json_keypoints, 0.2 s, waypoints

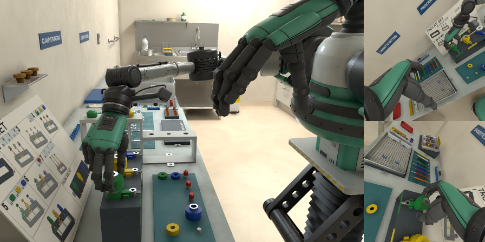R 551 74 159, 0 -1 -100, 33 94 -1, 49, tips 15 15 124, 24 79 125, 6 79 125, -10 40 66, -21 38 59. L 324 275 378, 0 0 -100, -100 0 0, 96, tips 15 12 123, 21 -106 124, 4 -106 125, -13 -107 122, -28 -104 102. Base. Camera 476 653 483, -11 -94 -32, -99 11 2
{"right": {"points": [551.7, 75.3, 279.4, 540.0, 42.0, 159.7, 562.9, 106.6, 159.1], "thumb": [14.8, 15.3, 124.3], "index": [23.7, 78.8, 125.2], "middle": [6.1, 78.9, 125.4], "ring": [-10.0, 40.2, 65.7], "little": [-21.4, 38.5, 59.1]}, "left": {"points": [324.2, 274.9, 498.3, 265.8, 274.7, 378.5, 381.8, 274.9, 378.1], "thumb": [15.1, 12.0, 123.1], "index": [21.1, -105.7, 124.2], "middle": [4.0, -106.2, 125.3], "ring": [-12.5, -106.9, 121.5], "little": [-28.1, -104.4, 102.2]}, "base": [0.0, 0.0, 0.000]}

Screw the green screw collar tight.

{"right": {"points": [551.9, 75.6, 279.0, 546.3, 41.6, 159.0, 557.1, 109.6, 159.0], "thumb": [14.8, 15.2, 124.3], "index": [23.6, 79.4, 125.2], "middle": [6.0, 79.6, 125.3], "ring": [-10.0, 40.2, 65.3], "little": [-21.1, 38.5, 59.3]}, "left": {"points": [324.3, 275.5, 498.2, 265.9, 275.3, 378.4, 381.9, 275.4, 378.0]}, "base": [0.0, 0.1, 0.000]}
